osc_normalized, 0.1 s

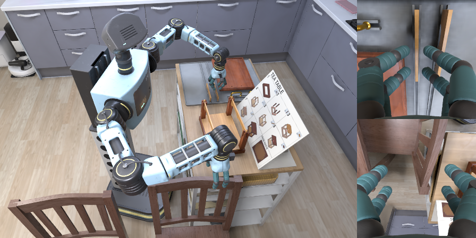R 496 -280 221, 0 0 -100, -40 92 0, 79, tips 19 -48 131, 19 47 131, -19 48 131, -19 -48 132. L 416 392 70, 0 0 -100, -94 -33 0, 18, tips 19 17 131, 19 -17 131, -19 -17 131, -19 17 131. Base. Camera 475 -773 1076, -16 64 -75, 97 24 0

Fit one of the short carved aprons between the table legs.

[0.000, 0.000, 0.000, 0.000, 0.000, 0.000, -0.43, 0.000, 0.000, 0.000, 0.000, 0.000, 0.000, 0.000, 0.000, 0.000, 0.000, 0.000, 0.000, 0.002, -0.004, -0.040, 0.000, 0.008, 0.007, 0.67, 0.000, 0.000, 0.000, 0.000, 0.000, 0.000, 0.000, 0.000, 0.000, 0.000, 0.000, 0.000, 0.000, 0.000, 0.000]
